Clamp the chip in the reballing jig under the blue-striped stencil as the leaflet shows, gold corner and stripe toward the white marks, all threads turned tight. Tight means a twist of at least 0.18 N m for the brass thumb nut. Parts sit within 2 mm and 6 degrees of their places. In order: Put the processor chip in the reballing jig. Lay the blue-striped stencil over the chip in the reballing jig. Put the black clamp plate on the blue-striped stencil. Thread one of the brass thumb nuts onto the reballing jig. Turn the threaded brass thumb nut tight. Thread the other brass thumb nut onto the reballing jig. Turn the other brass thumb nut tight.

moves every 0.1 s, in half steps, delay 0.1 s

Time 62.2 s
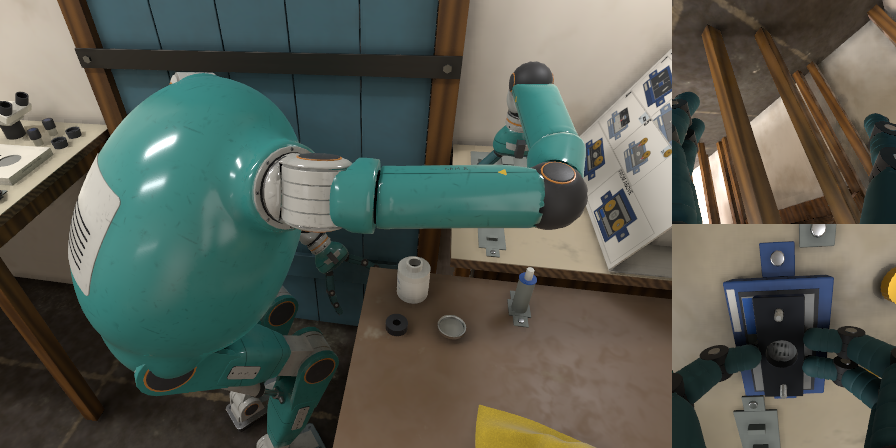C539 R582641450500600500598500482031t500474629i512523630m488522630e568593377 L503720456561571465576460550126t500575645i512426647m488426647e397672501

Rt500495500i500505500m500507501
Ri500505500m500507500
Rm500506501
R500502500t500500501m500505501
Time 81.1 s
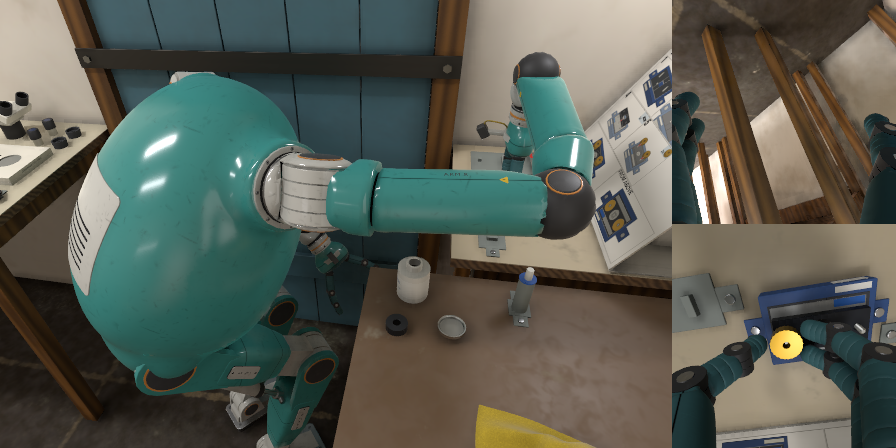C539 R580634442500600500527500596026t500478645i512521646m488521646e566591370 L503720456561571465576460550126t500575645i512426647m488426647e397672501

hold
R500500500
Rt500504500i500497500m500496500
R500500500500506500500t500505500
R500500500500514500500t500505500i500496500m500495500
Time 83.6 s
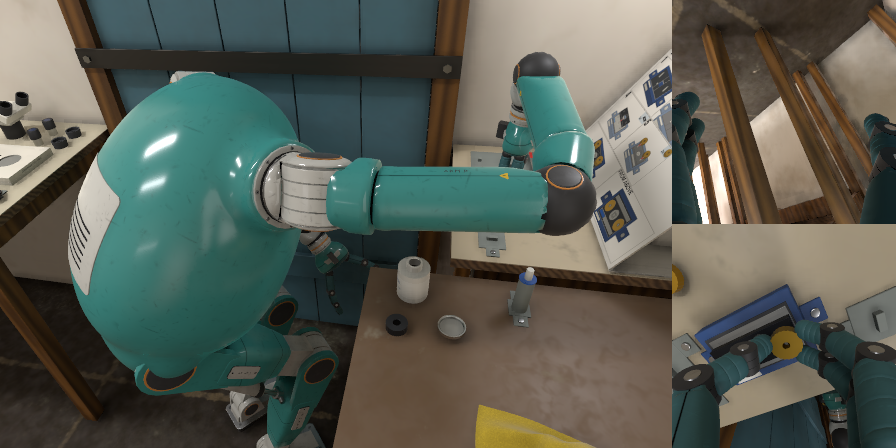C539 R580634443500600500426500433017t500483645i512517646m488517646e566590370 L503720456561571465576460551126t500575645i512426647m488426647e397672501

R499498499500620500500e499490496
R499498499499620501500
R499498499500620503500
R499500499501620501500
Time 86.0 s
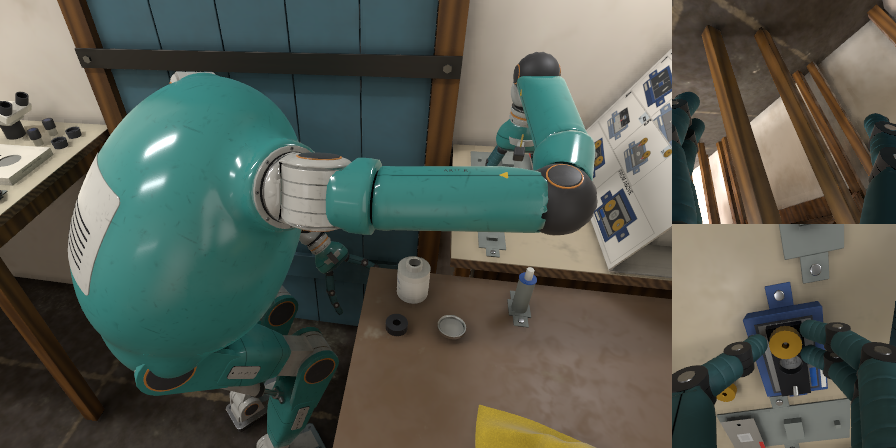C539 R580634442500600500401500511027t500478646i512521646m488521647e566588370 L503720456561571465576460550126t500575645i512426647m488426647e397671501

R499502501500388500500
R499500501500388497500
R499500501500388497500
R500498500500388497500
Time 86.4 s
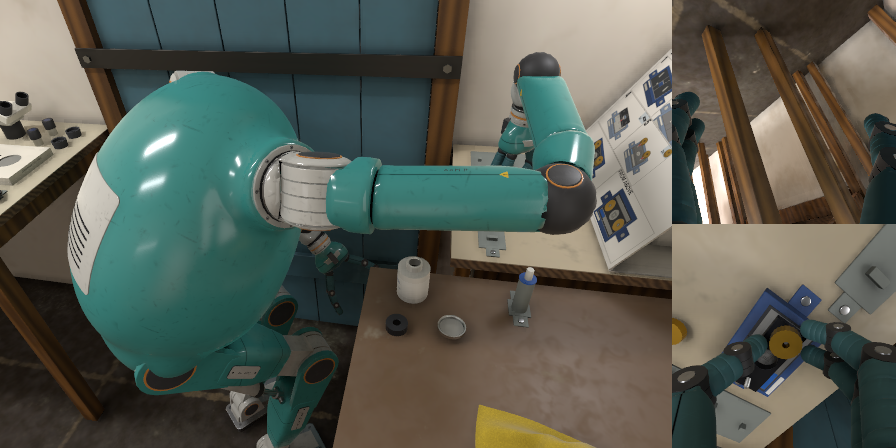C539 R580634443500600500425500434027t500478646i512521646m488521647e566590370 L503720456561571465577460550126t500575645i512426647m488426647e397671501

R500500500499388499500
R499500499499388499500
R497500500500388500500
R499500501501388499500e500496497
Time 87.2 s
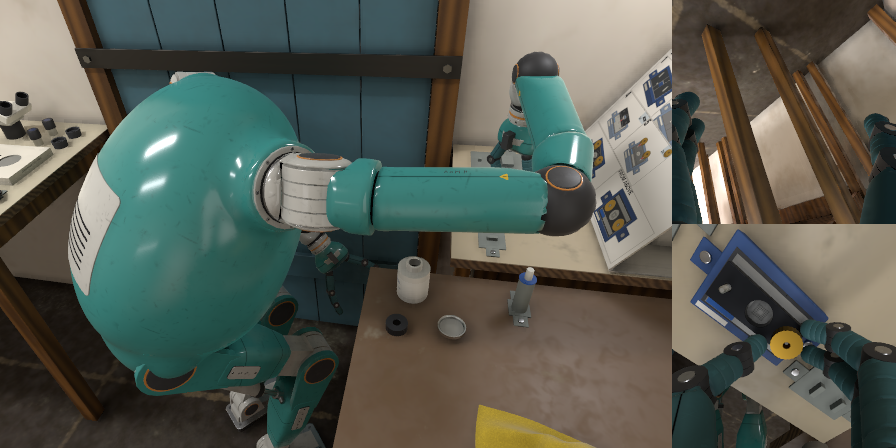C539 R580634443500600500572500431027t500478646i512521646m488521647e567590370 L503720456561571465576460551126t500575645i512426647m488426647e397672501

R501500499500388500500
R501498499501388499500
R499500499501388499500e499494496
R499502499499388499500
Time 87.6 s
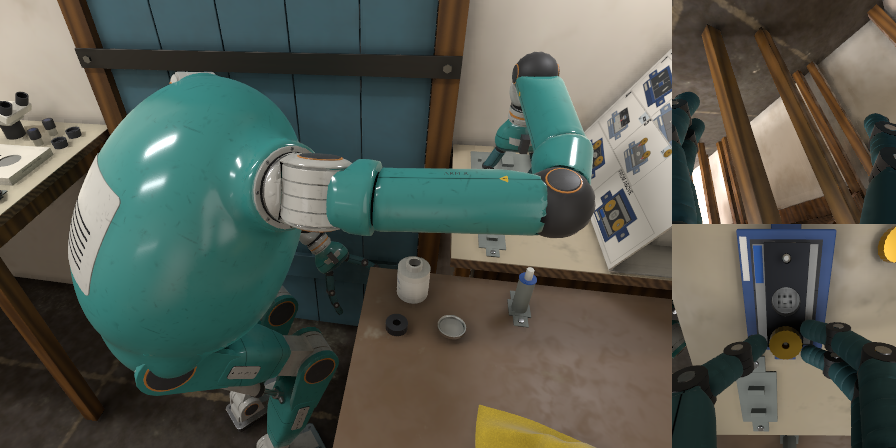C539 R580634442500600500600500507027t500478646i512521646m488521647e566590370 L503720456561571465576460550126t500575645i512426647m488426647e397672501

R501500499499390499500
R501500499500388500500
R501500499501388499500
R500500500501396499500
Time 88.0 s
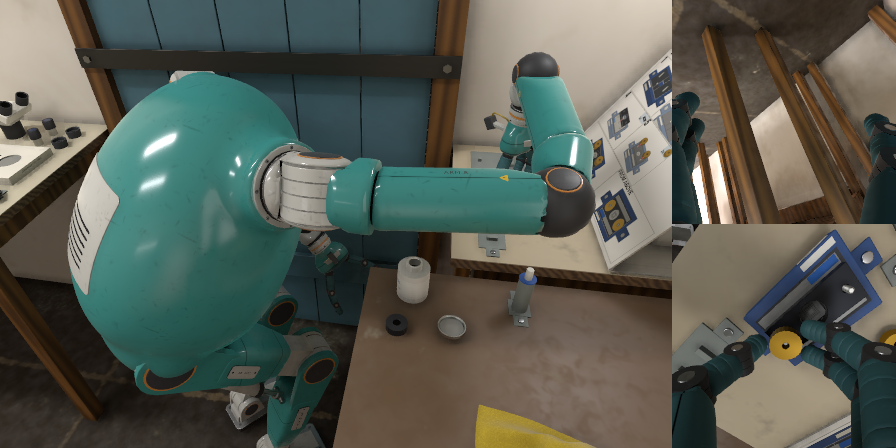C539 R580634442500600500562500578027t500478646i512521646m488521647e566591370 L503720456560571465577460550126t500575645i512426647m488426647e397671501

R500500500499434499500
hold
R500500500500496500500
hold
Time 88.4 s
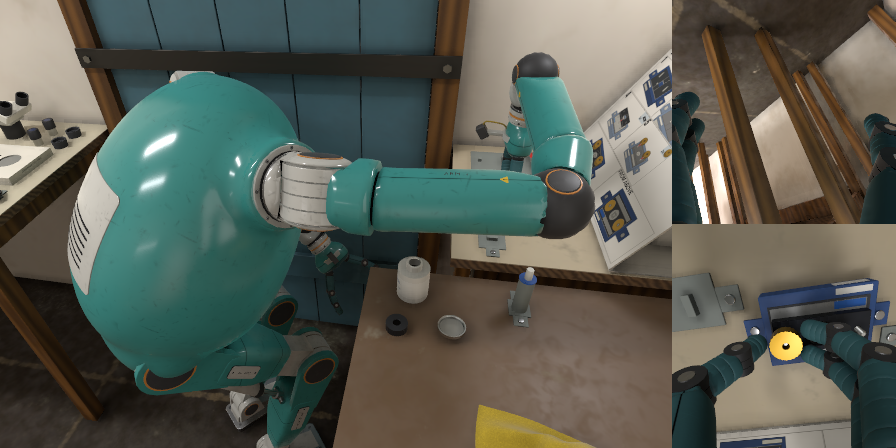C539 R580634442500600499527501596027t500478646i512521646m488521647e566591370 L503720456561571465576460550126t500575645i512426647m488426647e397671501

hold
R500500500500506500500t500505499i500497500m500496500
R500500500500514500500t500506500i500496500m500495500
R500500500500528500500i500496500m500495500
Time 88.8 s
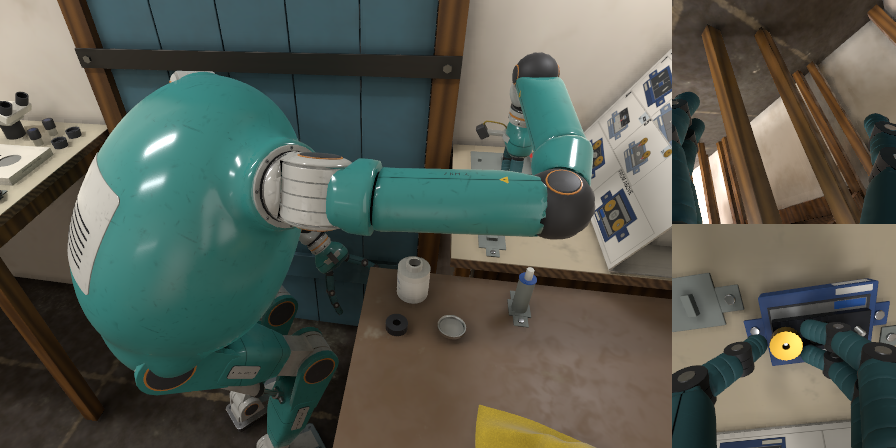C539 R580634442500600500530500595023t500480645i512520646m488520647e566591370 L503720456561571465576460550126t500575645i512426647m488426647e397671501

R500500500500544500500t500500499i500496500m500495500
R499500501500566500500t500499499i500496500m500500499
R499500501501586501500t500506498i500498499m500497498
R500500500501602501500t500511497i500497498m500494497e500494500
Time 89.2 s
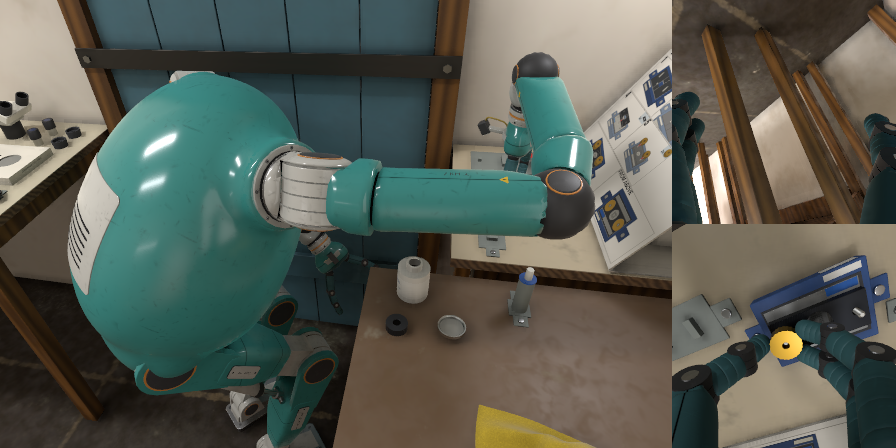C539 R580634442500600500564500577020t500480645i512516647m488518647e566591370 L503720456561571465576460550126t500575645i512426647m488426647e397671501

R500500500500614503500m500493498
R501498501499618501500i500496499m500492498
R503498500499620501500t500509497i500495499m500491498
R503500500500620500500t500510496i500494498m500490497
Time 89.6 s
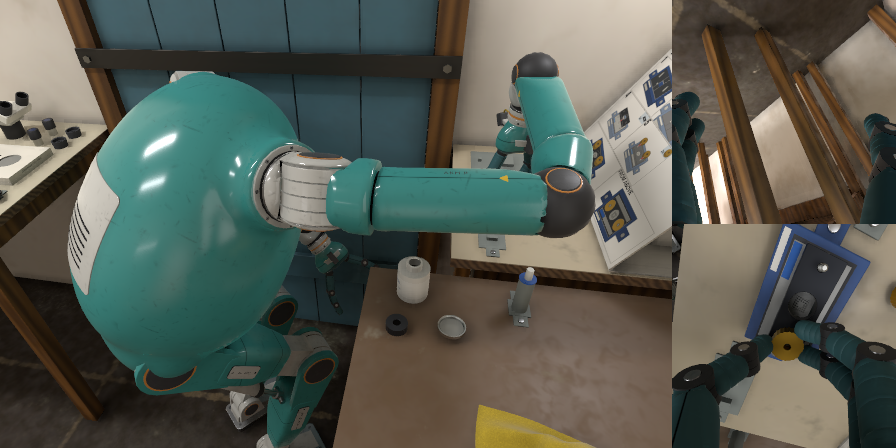C539 R579634443500600500600500504017t500483645i512516646m488518646e567591371 L503720456561571465576460550126t500575645i512426647m488426647e397672501

R501500499501620501500t500511496
R500500500501620501500e500492500
R500500500500620503500
R501498499499620501500
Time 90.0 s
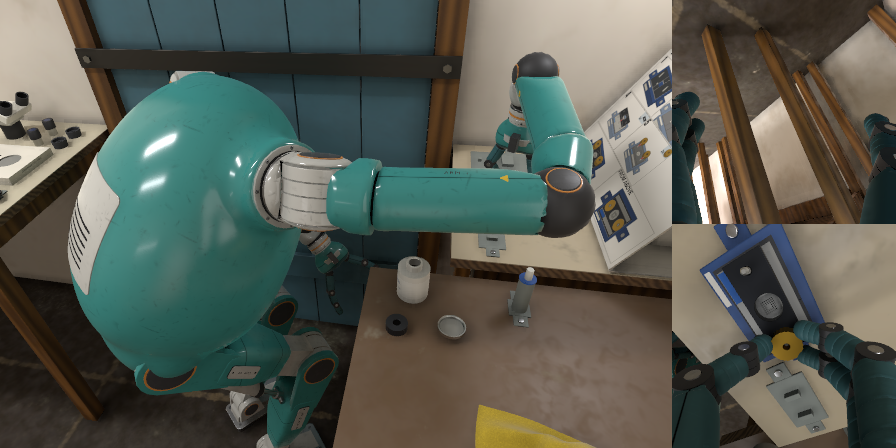C539 R580634443500600500566500425017t500483645i512516646m488517647e567590370 L503720456561571465577460550126t500575645i512426647m488426647e397672501

R501498499499620501500
R499498499500620503500
R499498499501620501500
R499498499500620500500
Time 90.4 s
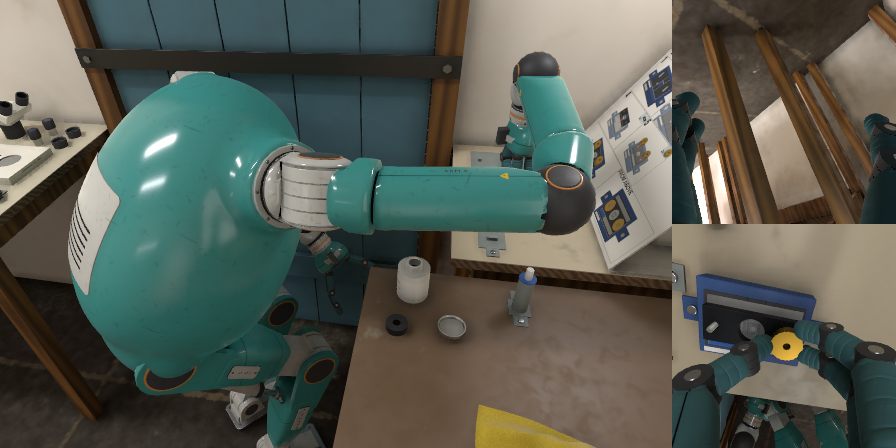C539 R580634443500600500483500401017t500483645i512516646m488517647e567590370 L503720456561571465576460550126t500575645i512426647m488426647e397672501

R499498499499620501500e500492500
R497498500500620503500
R497498500501620501500
R497498500501620501500
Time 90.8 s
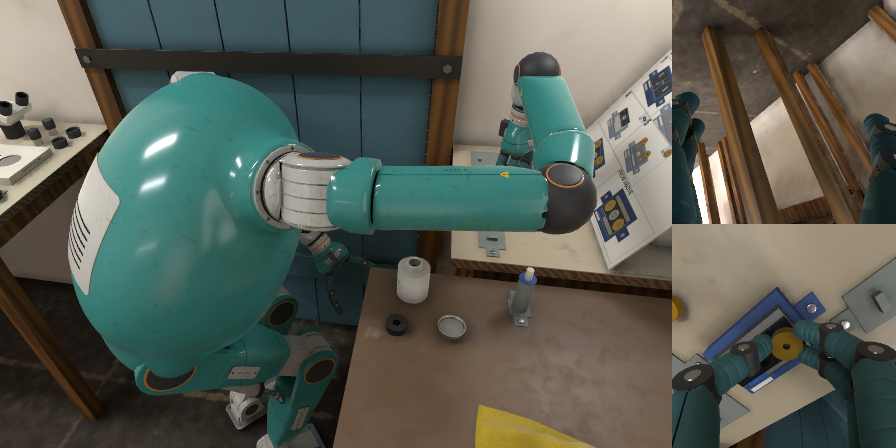C539 R581634442500600500413500451017t500483645i512516646m488517647e566589370 L503720456561571465577460550126t500575645i512426647m488426647e397672501

R499498501501620501500
R499498501500618503500
R499498501500618503500
R499498501501620501500e499492496
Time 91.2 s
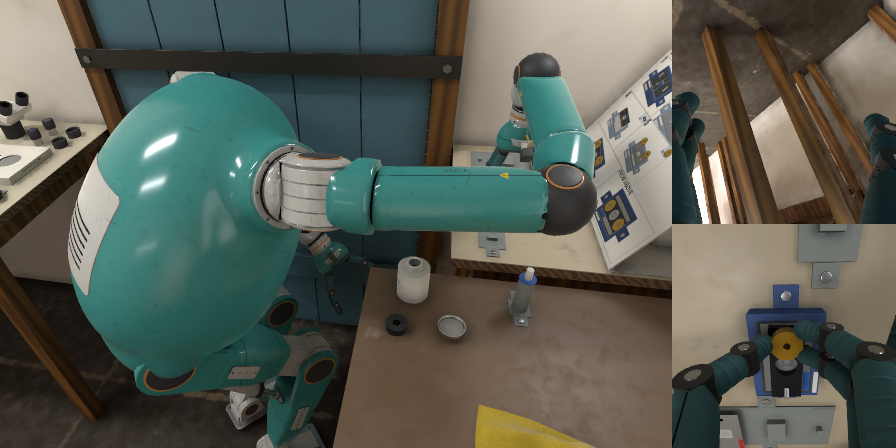C539 R580634442500600499407500536017t500483645i512516646m488517647e566589370 L503720456561571465576460550126t500575645i512426647m488426647e397672501

R499498501501620501500
R499498501501620501500
R500498503501612501500
R500498503500572500500
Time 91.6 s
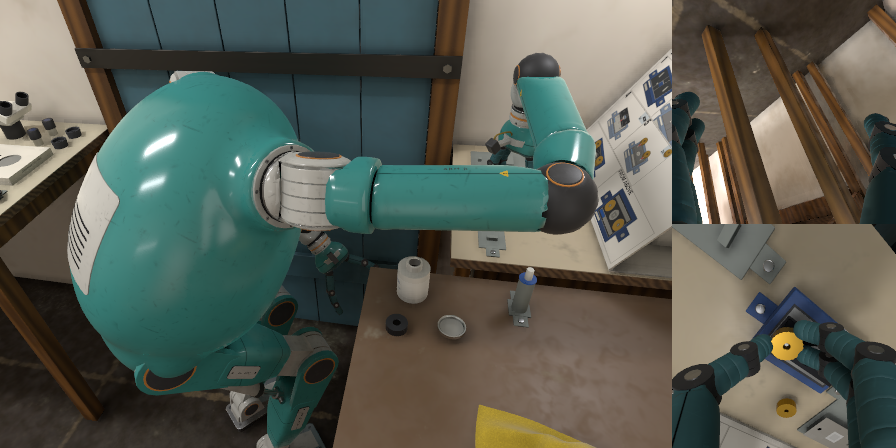C539 R580634442500600500469500595017t500483645i512516646m488517647e566588369 L503720456561571465577460550126t500575645i512426647m488426647e397671501

hold
R501498501500504500500
hold
Rt500508497i500496499m500493498
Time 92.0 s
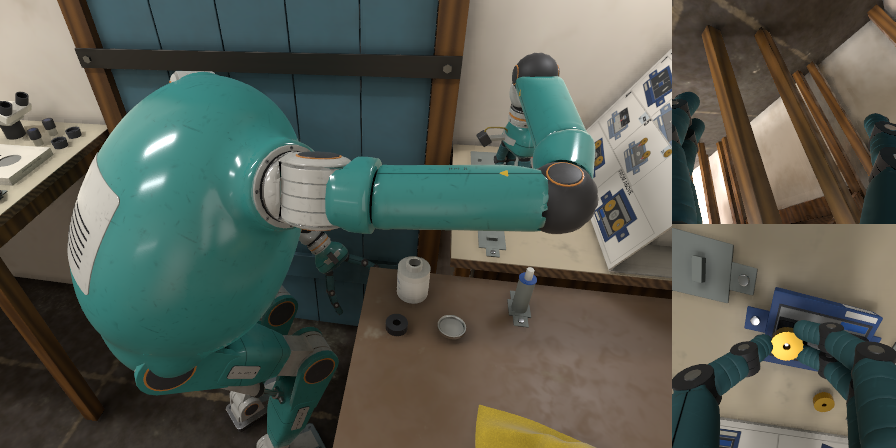C539 R580634442500600499490501599017t500483645i512516646m488517647e566588369 L503720456561571465576460550126t500575645i512426647m488426647e397671501

R503498503500496500500t500503499i500499499m500498499
R503498503500492500500t500499500i500501500m500501500
R501498501501482499500t500498500i500502500m500502500
R501498501501466499500t500497500i500503500m500503500
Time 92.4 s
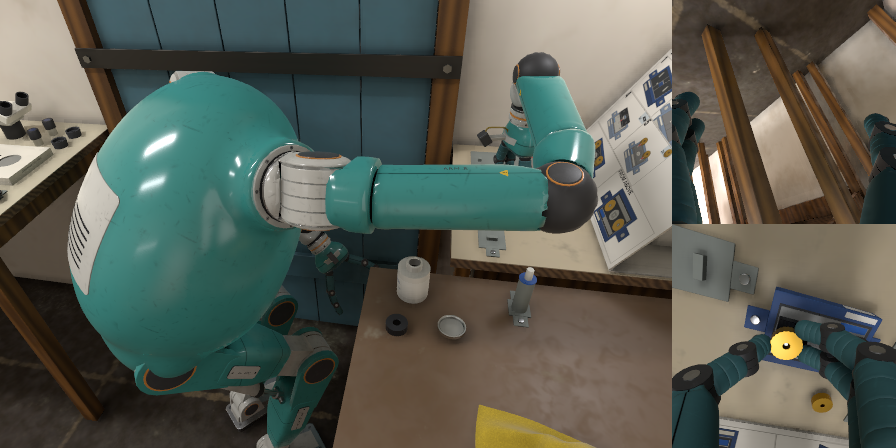C539 R580634442500600500484501599021t500481646i512517646m488519647e566588369 L503720456561571465576460550126t500575645i512426647m488426647e397671501

R501500501500438500500i500503500m500503500
R501502501500416500500t500498500
R501502501501400499500e500498500
R500500500501392499500i500501500
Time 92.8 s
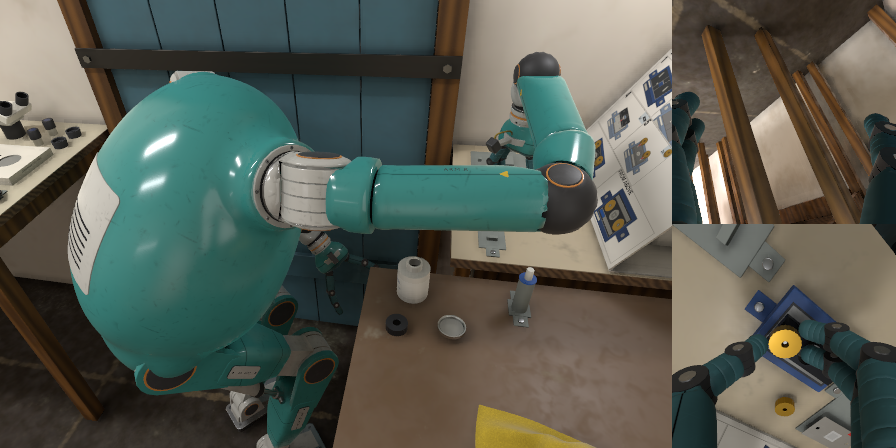C539 R580634442500600500433500574026t500478646i512520646m488521647e566589370 L503720456561571465576460550126t500575645i512426647m488426647e397672501

R500500500499388499500
R501500501499388499500
R500500503500388497500
R499500501501388499500
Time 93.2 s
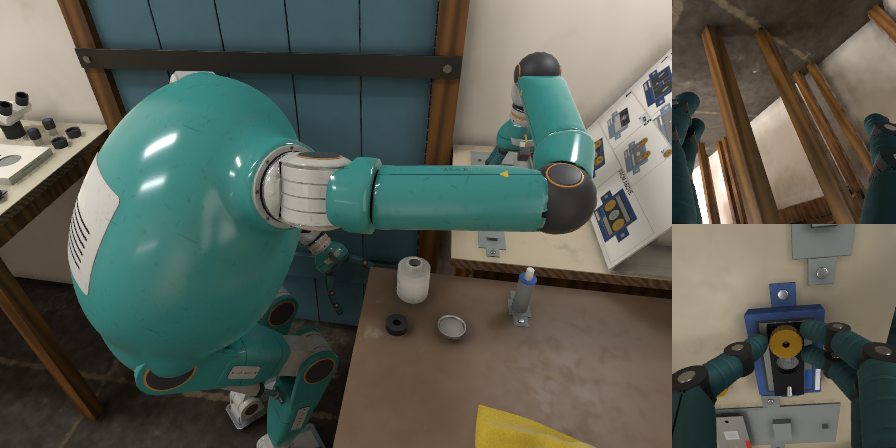C539 R580634442500600500400500500026t500478646i512521646m488522647e566589370 L503720456561571465576460550126t500575645i512426647m488426647e397672501

R500500500500388500500
R501500501499388499500e500496500
R499500501500388497500
R499500501500388497500
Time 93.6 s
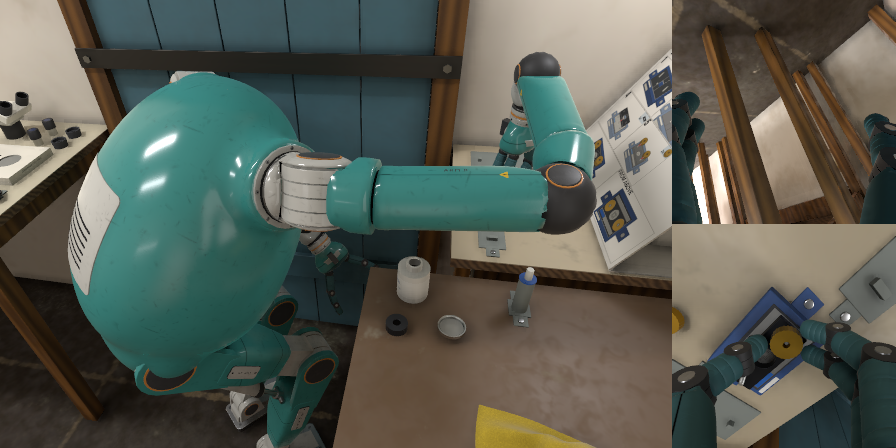C539 R580634443500600500432500426026t500478646i512521646m488522647e566589370 L503720456561571465576460550126t500575645i512426647m488426647e397672501

R500500500501388499500i500501501
R500500500500388500500
R499500499499388499500
R497500500500388497500
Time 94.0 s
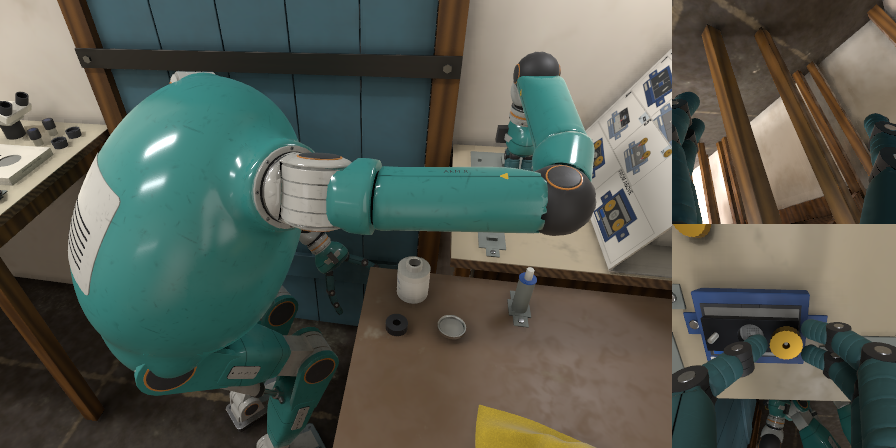C539 R580634443500600500509500400027t500478646i512522647m488522647e567590371 L503720456561571465576460550126t500575645i512426647m488426647e397672501

R497500500501388499500
R500500500501388499500e500496500
R500500500499388499500
R499500499500390497500
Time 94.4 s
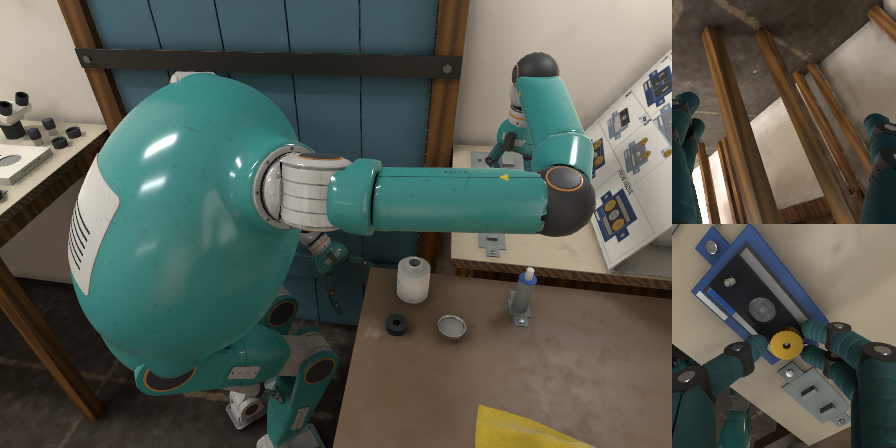C539 R580634443500600500579500439027t500478646i512522647m488522647e567590370 L503720456561571465576460550126t500575645i512426647m488426647e397672501

R499500499501388499500
R500500497500388500500
R501500499499388499500
R500500500500388497500
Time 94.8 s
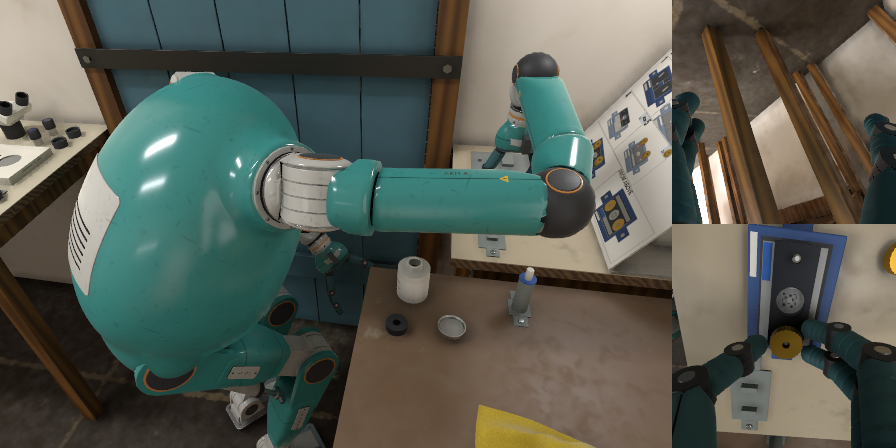C539 R580634442500600500598500517027t500478646i512522647m488522647e567591370 L503720456561571465576460550126t500575645i512426647m488426647e397672501

R500500500501388499500e500496500
R501500499500388500500
R501500499499388499500
R501500499500396497500
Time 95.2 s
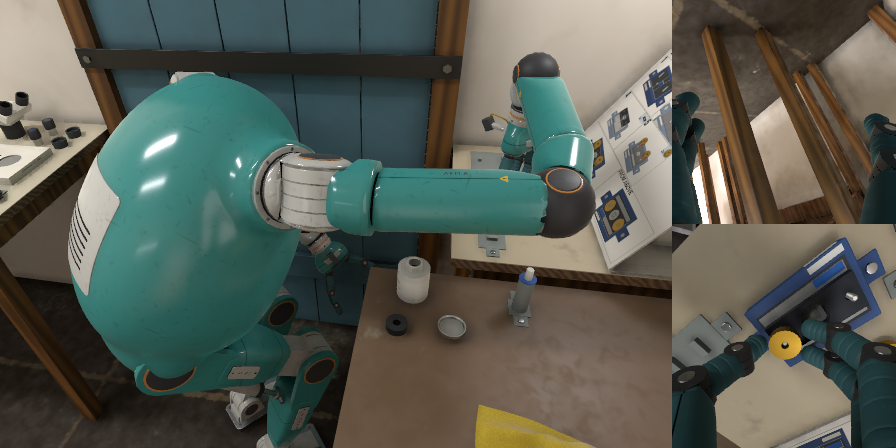C539 R580634442500600500554500584027t500478646i512522647m488522647e567591370 L503720456561571465576460550126t500575645i512426647m488426647e397672501

R500500500500434500500
R500500500500476500500
R500500500
hold
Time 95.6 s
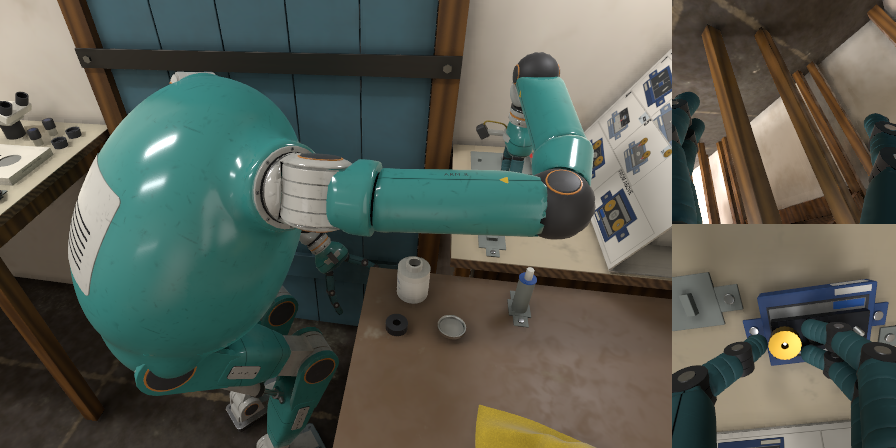C539 R580634442500600500527500596027t500478646i512522647m488522647e566591370 L503720456561571465576460550126t500575645i512426647m488426647e397672501

Rt500505500i500495500m500495500
R500500500500506500500t500506500i500494500
R500500500500514500500t500506500i500494500m500494500
R500500500500528500500t500500499i500494500m500494500
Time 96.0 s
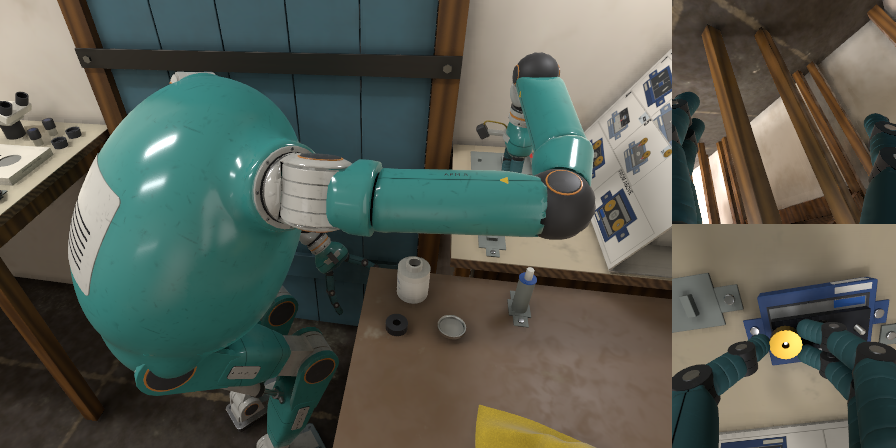C539 R580634442500600500532500595020t500481646i512518647m488518647e566591370 L503720456561571465576460550126t500575645i512426647m488426647e397672501

R500500500500542500500t500504498i500497499m500497499
R500500500499564501500t500509497i500495498m500495498
R500500500500586503500t500511496i500495497m500495497
R500500500501604501500t500509497e499492496
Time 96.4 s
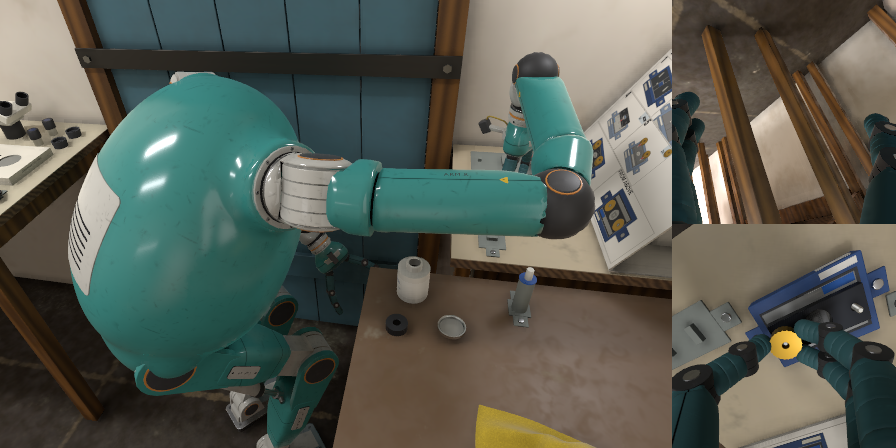C539 R580634442500600500570500571017t500482646i512516647m488517647e567591370 L503720456561571465576460550126t500575645i512426647m488426647e397672501

R500500500500614500500i500494498m500494498
R500500500499618501500t500509497
R500500500500620503500t500510497i500493498m500493498
R500500500501620501500t500511496i500492497m500492497
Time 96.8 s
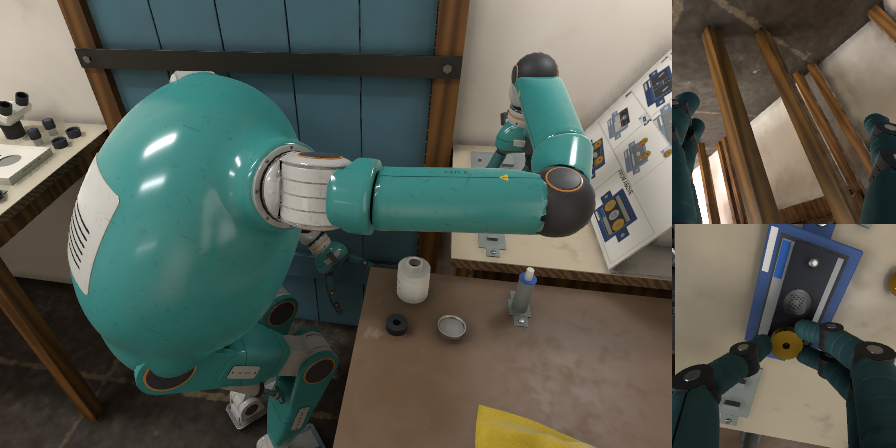C539 R580634442500600500600500493017t500483646i512516647m488517647e566590370 L503720456560571465577460550126t500575645i512426647m488426647e397671501

R500500500500620500500i500491497m500491497
R501500499499620501500t500511496
R501500499500620503500
R501498499500620503500i500492497m500492497e500492500
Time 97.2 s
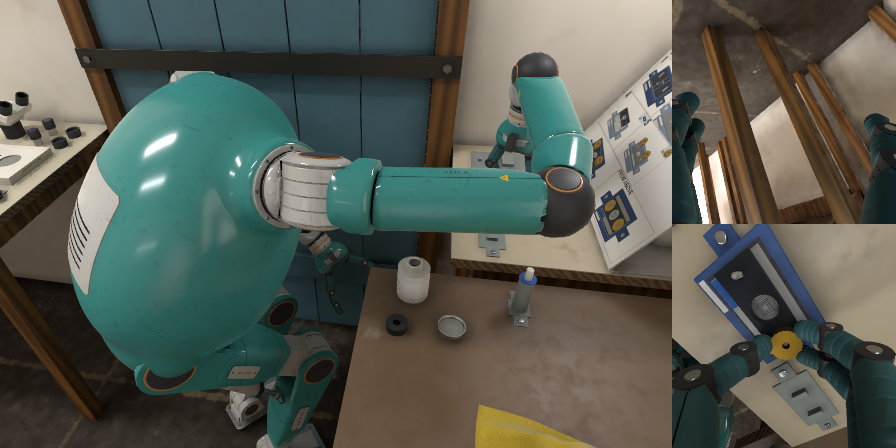C539 R580634443500600500558500418017t500483646i512516647m488516646e566591370 L503720456561571465576460550126t500575645i512426647m488426647e397671501

R500498500500620503500
R500500500499620501500
R499500499499620501500
R499498499500620500500
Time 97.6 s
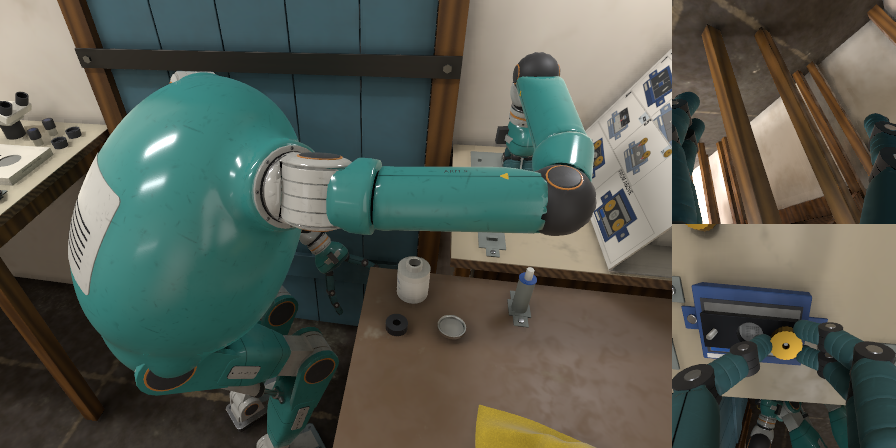C539 R580634443500600500473500404017t500482646i512516646m488516646e567590370 L503720456561571465576460550126t500575645i512426647m488426647e397672501

R500498497501620501500
R499498499500620503500e499490496
R500498500500620503500
R500498500500620503500
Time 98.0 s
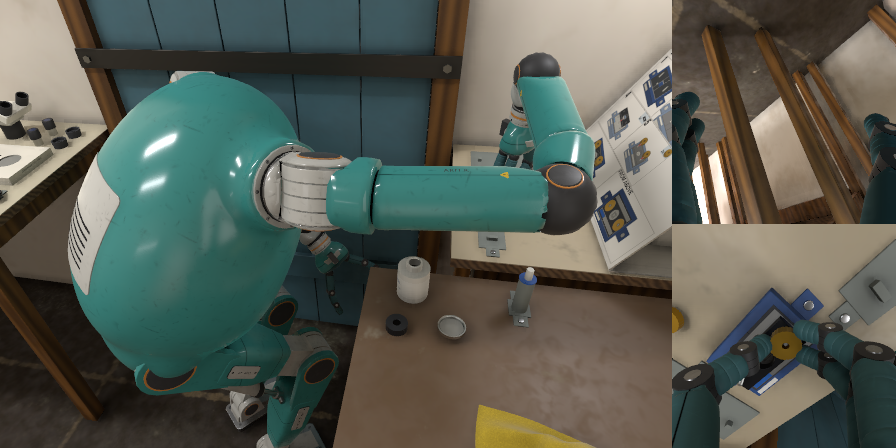C539 R580634442500600500408500460017t500482646i512516646m488516646e566589370 L503720456561571465576460550126t500575645i512426647m488426647e397671501

R499498499501620501500
R499498499500620500500
R499498499499620501500
R500498500500620503500
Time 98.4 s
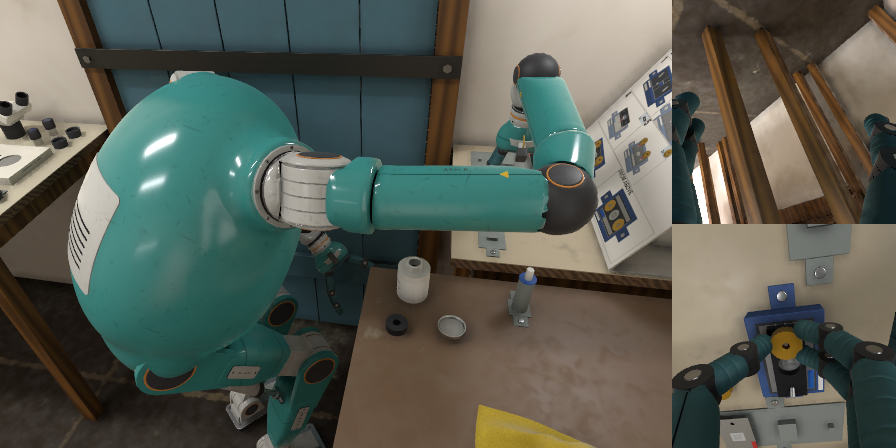C539 R580634442500600500411500546017t500483646i512516646m488517646e566589369 L503720456561571465577460550126t500575645i512426647m488426647e397671501

R500498500501620501500
R500498500501620501500
R500498500500612503500e500494500
R500498500501570501500
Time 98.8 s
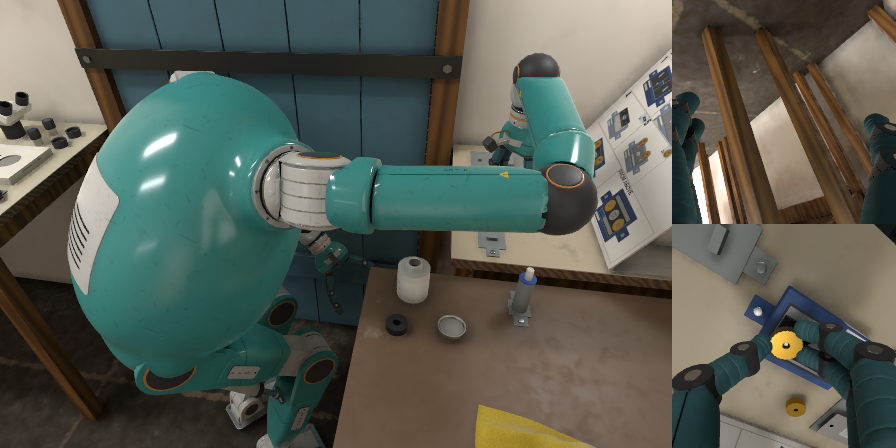C539 R580634442500600500478500597017t500483646i512516646m488517646e566588369 L503720456561571465577460550126t500575645i512426647m488426647e397672501

R500498500500526500500
Rt500510496i500493498m500493498
Rt500508497i500495498m500494498
Rt500506498i500496499m500496499
Rt500502499i500498499m500498499
R500498500500494500500t500499500i500501500m500501500
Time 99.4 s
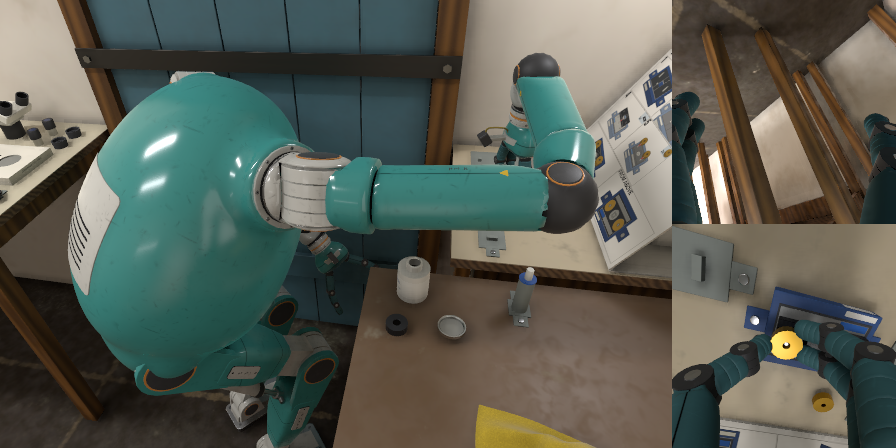C539 R580634442500600500489500599018t500482646i512517647m488517647e566588369 L503720456561571465576460550126t500575645i512426647m488426647e397672501

R500498500500482500500t500498500i500502500m500502500
R501500501500466500500t500497500i500503500m500503500
R501500501501440499500t500497500i500503500m500503500
R500502500501416499500
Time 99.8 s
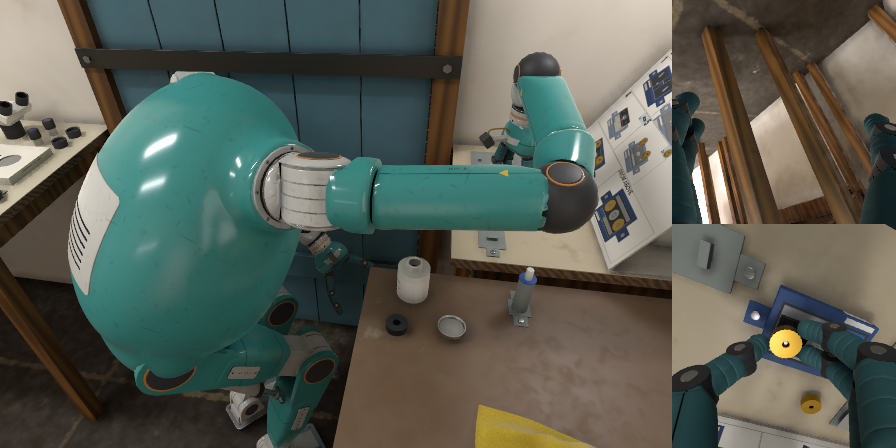C539 R580634442500600500463500593024t500479646i512520647m488520647e566588369 L503720456561571465576460550126t500575645i512426647m488426647e397672501

R500502500499400499500t500498500
R500502500499392499500
R501500501499390499500e500498500
R501500501500390497500
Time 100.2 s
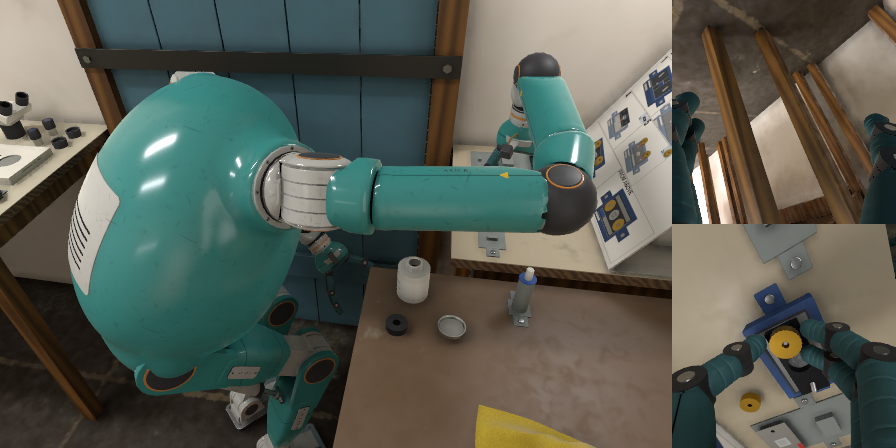C539 R580634442500600500409500541027t500477646i512521647m488521647e566589370 L503720456561571465577460550126t500575645i512426647m488426647e397672501

R501500501501388499500
R499500501500388500500
R499500501499388499500
R499500501500388497500
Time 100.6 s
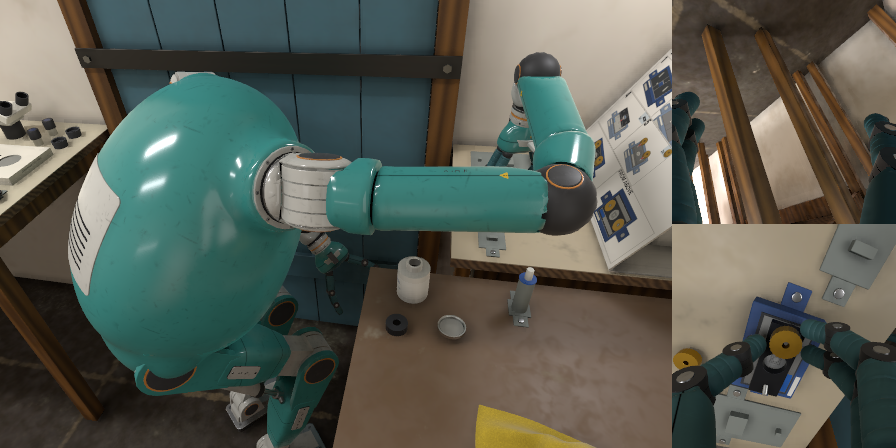C539 R580634442500600500408500460027t500477646i512521647m488521647e566589370 L503720456561571465576460550126t500575645i512426647m488426647e397672501

R499500501501388499500e499496496
R500500500500388500500
R500500500500388497500
R499502501500388497500
